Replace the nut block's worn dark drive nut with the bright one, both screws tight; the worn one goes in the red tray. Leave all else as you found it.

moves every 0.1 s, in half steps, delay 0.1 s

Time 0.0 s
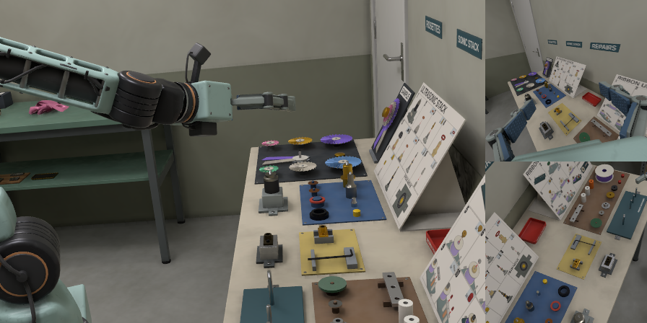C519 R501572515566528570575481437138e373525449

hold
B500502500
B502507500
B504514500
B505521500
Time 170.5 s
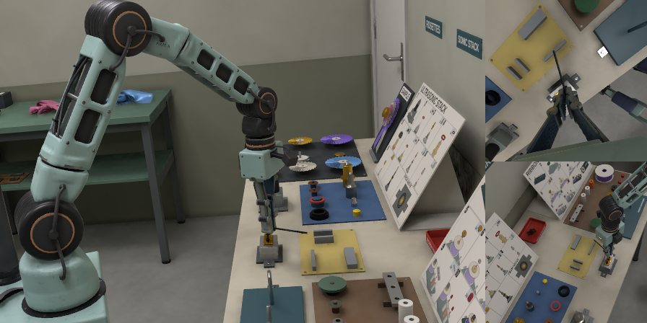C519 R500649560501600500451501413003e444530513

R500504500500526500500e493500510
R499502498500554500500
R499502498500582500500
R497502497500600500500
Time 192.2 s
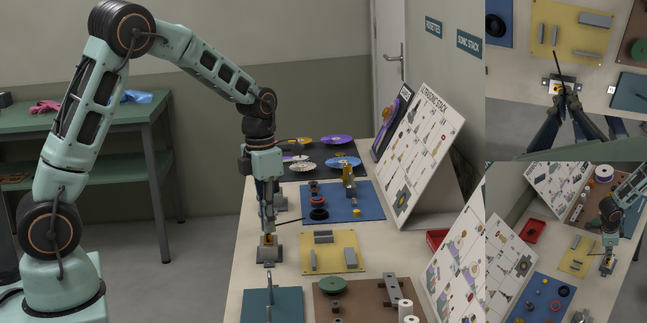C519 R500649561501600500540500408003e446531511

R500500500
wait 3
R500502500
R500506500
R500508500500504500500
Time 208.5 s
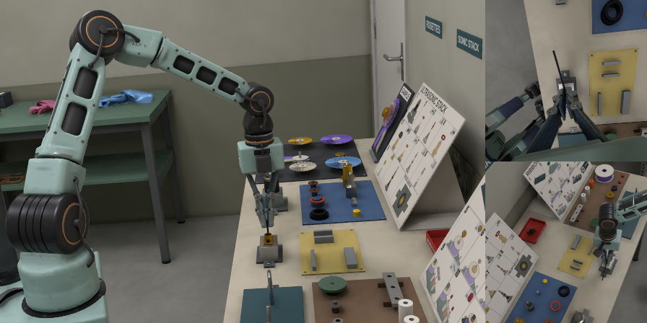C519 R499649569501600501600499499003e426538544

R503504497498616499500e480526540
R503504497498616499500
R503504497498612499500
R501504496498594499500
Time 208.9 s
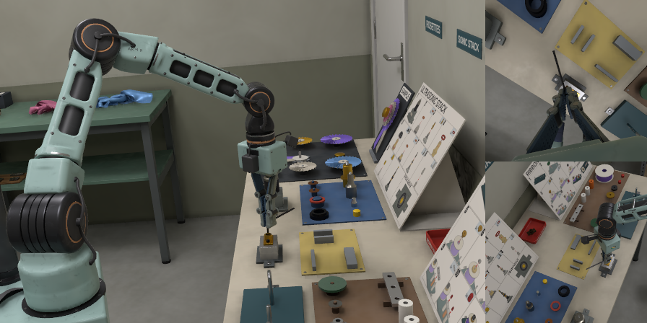C519 R500649569501600501557500418003e422544553

R501504498498566499500
R501504498500536500500
hold
hold
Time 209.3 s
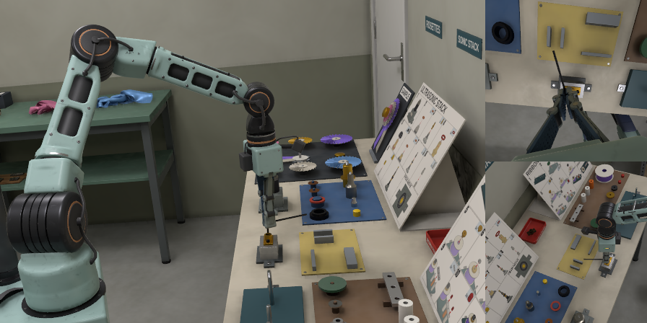C519 R501649568501600501529501404003e420546555

R500500500498494499500
R500494500498482499500
R498494501500454500500
R497496503502422501500e508482480
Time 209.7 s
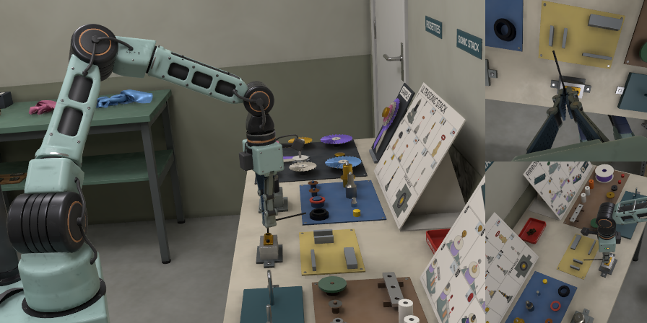C519 R501648568501600500539500408003e420545555

R497498503500402500500
R498498501500392500500
R498498501500388500500
R498500501500386500500
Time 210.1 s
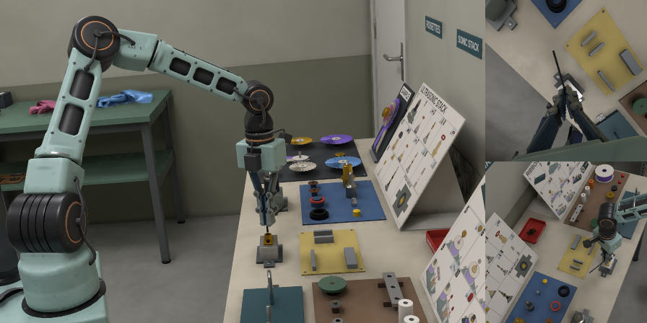C519 R500648569501600500591499459003e423541549

R496500501500386500500
R496500499500384500500
R494500498502386501500
R497500497502386501500
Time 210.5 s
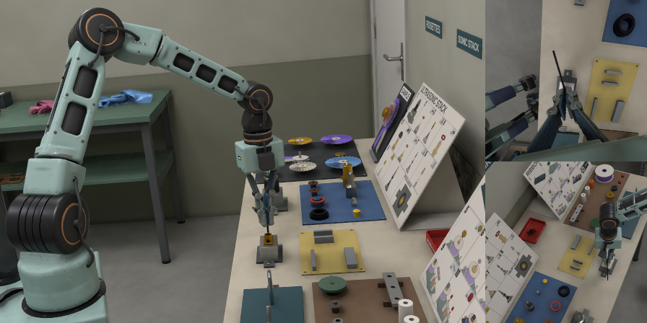C519 R499648569501600500591499542003e426536542

R497498497500388500500e513490477
R499500498500384500500
R497500495500384500500
R500500494500386500500
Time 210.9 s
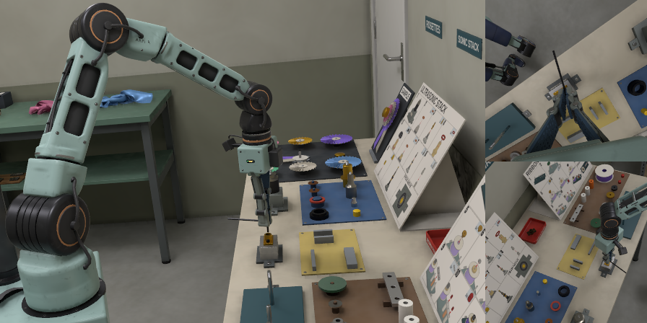C519 R498648568501600501518499598003e431533534

R501500496500386500500
R501500496500386500500
R503500497500384500500
R503500497500386500500
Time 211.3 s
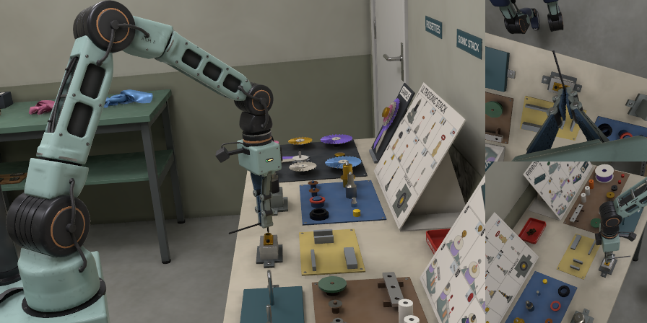C519 R499648567501600501437500577003e434532528

R502500499500388500500e513500485
R502500499500388500500
R504500499500386500500
R506500500500384500500
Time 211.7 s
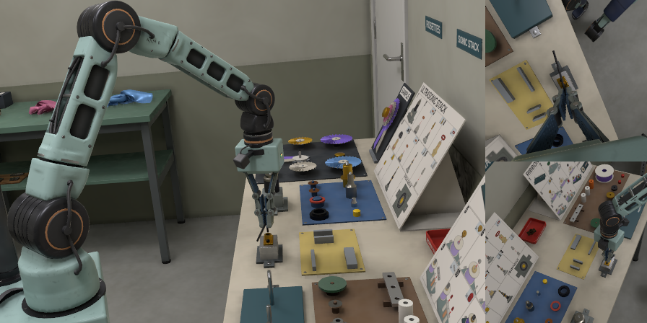C519 R499648567501600501401501514003e437531525

R504500501500388500500
R501500502500388500500
R503500503500386500500
R503500503500388500500
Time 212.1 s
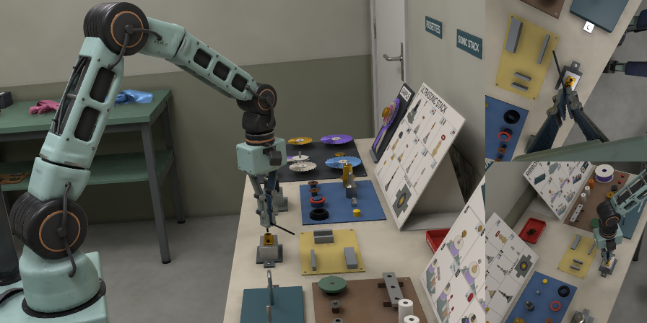C519 R500648567500600500425501434003e441532521

R501502502500412500500
R501502502500438500500e505502497
R502502501500466500500
hold
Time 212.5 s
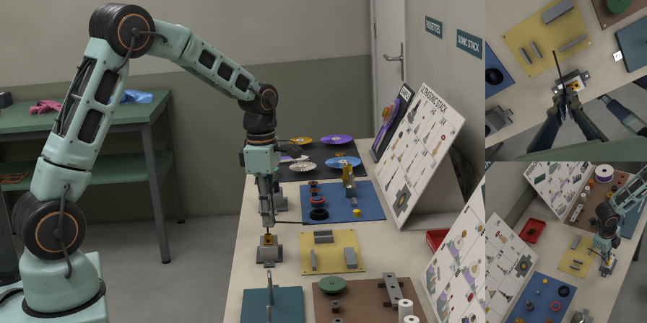C519 R500649568500600500475500403003e444532519

hold
R500500500500500500500
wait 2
R500502500
R500506500
R500506500500504500500
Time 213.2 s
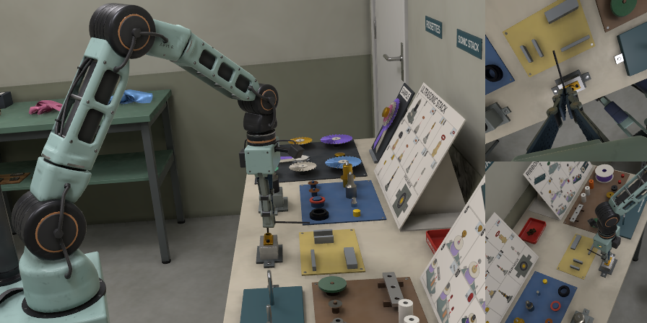C519 R501649568500600500476500403003e444532519

R498504499500526500500
R499502498500554500500
R497502497500586500500
R497502497500608500500
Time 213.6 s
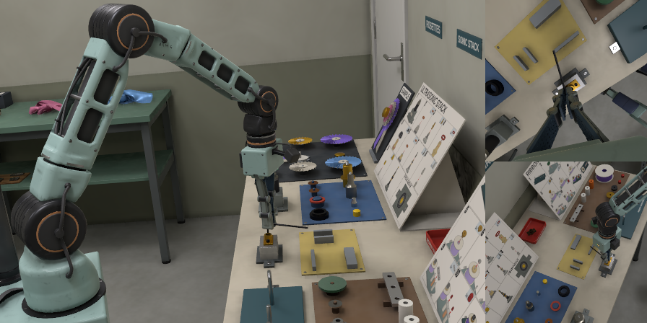C519 R500650567500600501450501414003e443532520

R496502499500614500500
R496502499500614500500
R496502499500616500500
R496502501499616502500
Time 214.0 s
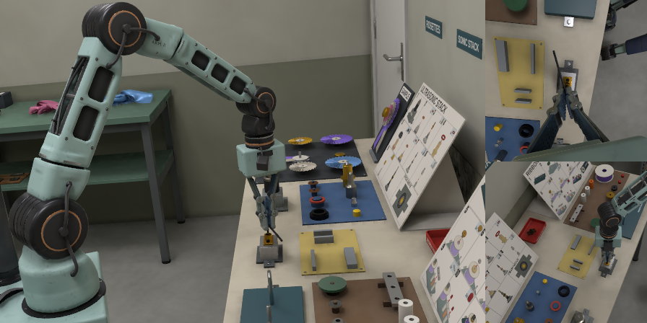C519 R500650567501600501402501482003e440532523

R496500501499618502500e481502528
R497500503500620500500
R497500503498618499500
R499500504500616500500
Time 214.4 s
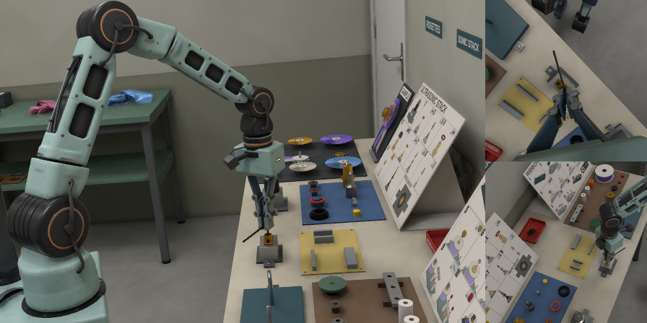C519 R499650567501600501424500565003e436532528

R499500504500616500500
R499500504500616500500
R501500504500618500500
R501500504501618498500e478510531
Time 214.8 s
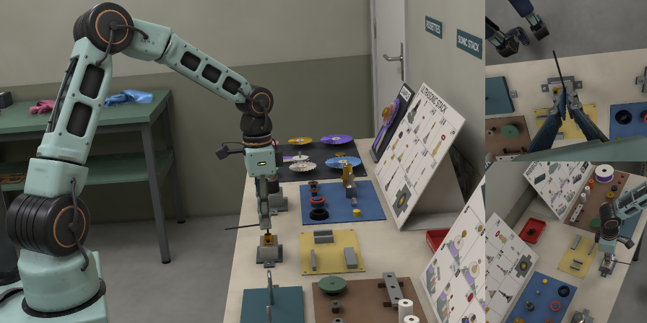C519 R498650568500600500502500600003e432533533

R503500503501618498500
R503500503498618499500
R503500503500620500500
R504502501501616498500
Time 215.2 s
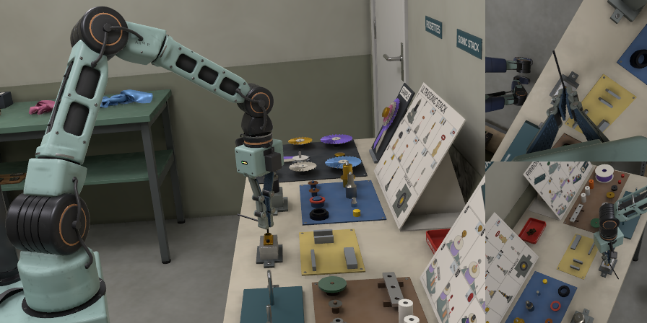C519 R499650569500600500579500562003e428536539

R504502501499618498500
R504502499498616499500e480524540
R504502499500616500500
R505500497500618500500
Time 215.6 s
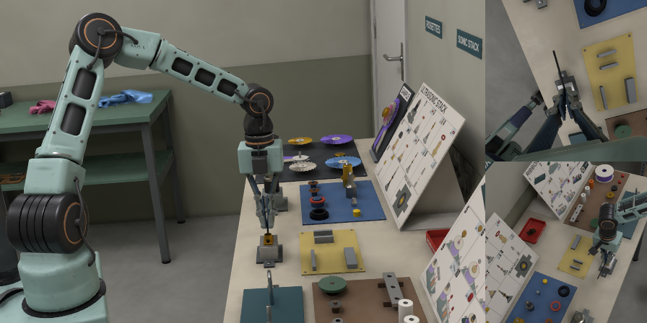C519 R500650569501600501598499479003e425539546

R503500497498620499500
R503500497498612499500
R501500496498588499500
R501500498498562499500e490522526
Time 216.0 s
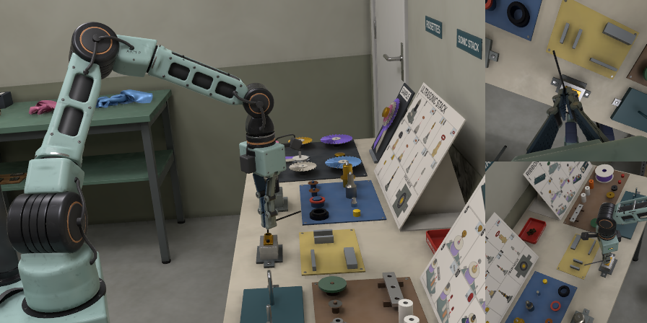C519 R500649569501600501548500412003e421544553

R501500498498534499500
hold
R500500500500502500500
hold
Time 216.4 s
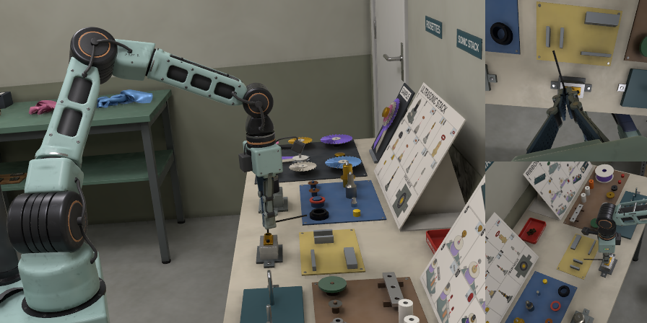C519 R501649568501600500528500404003e419547557

hold
R500496500500494500500
R500492500500482500500
R498492501500452500500
R498494501500422500500
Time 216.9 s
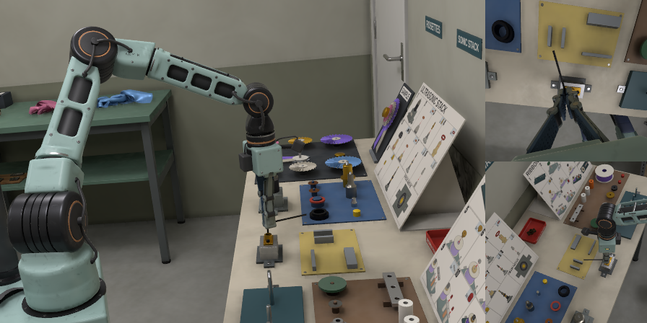C519 R500649568501600500538499408003e420545555

R498498501500400500500
R497500503501390502500
R496500501499384502500
R498498501500382500500e514480469
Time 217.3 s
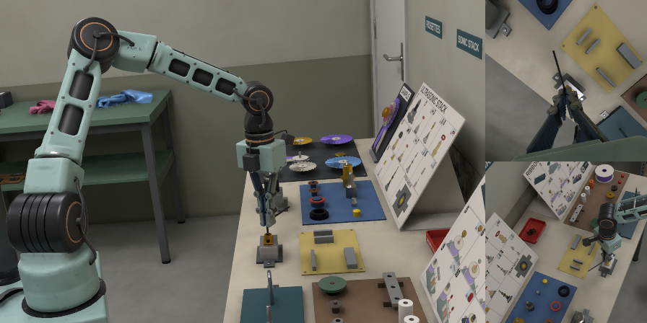C519 R500648569501600500587500450003e423541549

R496498501502382501500
R496500499502384501500
R497500497500382500500
R497500497500384500500
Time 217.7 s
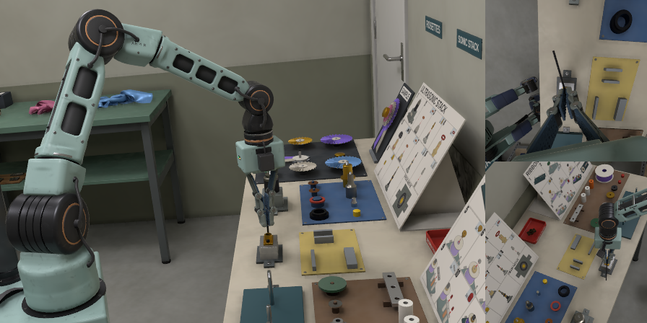C519 R499648569501600501589499546003e427536540

R497500497500384500500
R497500497500380500500
R499498496500382500500e513490477
R499500496500382500500
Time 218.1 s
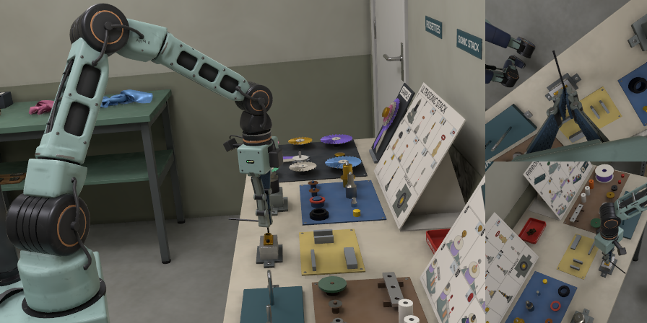C519 R498648568501600500531499595003e430534535

R501500496499382502500
R502500494499382502500
R503500497502382501500
R503500497502384501500
